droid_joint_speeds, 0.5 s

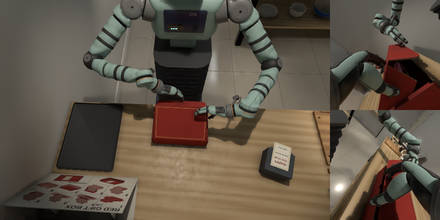R joints 44 48 -50 122 93 -64 5, 347 -36 989, -3 17 -98, 16 97 17, 66, tips 13 0 105, 18 79 106, 3 78 105. L joints 33 45 -30 95 131 -70 -46, 443 107 994, 3 -50 -86, -4 86 -51, 67, tips 12 0 104, 17 -79 105, 3 -78 105. Torso joints 330. Base. Camera 870 -21 1924, -43 -5 -90, -6 100 -3

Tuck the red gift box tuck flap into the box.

[-0.09, -0.10, -0.02, -0.14, -0.28, 0.11, -0.24, 0.18, 0.000, 0.000, 0.000, 0.000, 0.000, 0.000, 0.000, 0.000, 0.000, -0.03, 0.06, -0.03, 0.13, -0.14, 0.09, 0.11, 0.18, 0.000, 0.000, 0.000, 0.001, 0.003, 0.002, 0.000, 0.000, 0.000, 0.000, 0.000, 0.000, 0.000]
